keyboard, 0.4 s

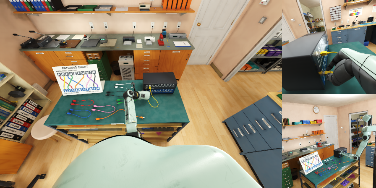R 56 756 609, 15 72 68, 97 0 -22, 0, tips 13 47 146, 22 71 151, 8 54 76, -14 52 68. Base. Head -31 52. Camera 1677, 0 79 62, 100 0 0

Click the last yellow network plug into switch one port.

> r1 k2
